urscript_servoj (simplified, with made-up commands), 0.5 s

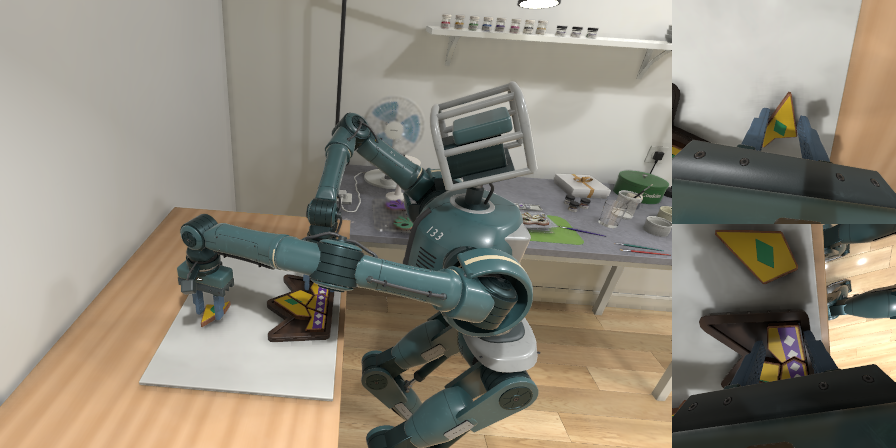R joints 126 8 -116 103 -56 67 -7, 375 17 38, 0 0 -100, -100 7 0, 54. L joints 107 7 -123 40 -55 85 98, 624 128 41, 0 0 -100, 94 -33 0, 39. Torso joints 267. Base. Camera 383 867 695, -4 -87 -49, -100 2 6
right: servoj([2.1935, 0.1422, -2.0201, 1.7905, -0.9857, 1.1608, -0.1240])
right: rq_move(130)
left: servoj([1.8751, 0.1177, -2.1465, 0.7051, -0.9663, 1.4763, 1.7066])
left: rq_move(164)
set_torso([0.267])
set_base([0.000, 0.000, 0.0000])

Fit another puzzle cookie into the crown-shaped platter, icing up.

right: servoj([2.2633, 0.2681, -1.9769, 1.8740, -0.9544, 1.2374, -0.2158])
left: servoj([2.0004, 0.2048, -2.0745, 1.0840, -1.0069, 1.4393, 1.4248])
left: rq_move(172)
